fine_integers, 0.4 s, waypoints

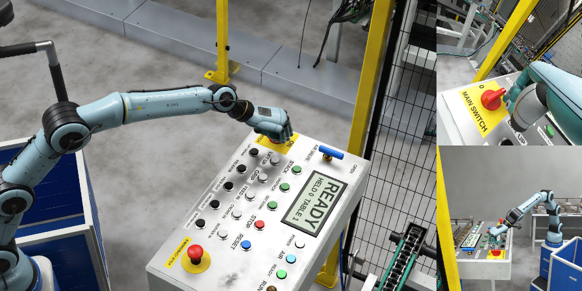R 169 890 981, 6 25 -96, 22 94 26, 0, tips 25 52 95, 21 57 148, 7 52 89, -12 48 79, -26 46 71. Camera 1471 386 2406, -67 16 -72, 25 97 -2
16939,88969,98056,3554,30614,4082,0,2486,5245,9543,2082,5746,14839,728,5206,8853,-1189,4756,7860,-2613,4563,7135

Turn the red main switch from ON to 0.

16068,91034,98063,1532,30932,4104,0,2517,5244,9560,1999,5586,14785,721,5165,8839,-1201,4734,7913,-2606,4565,7126
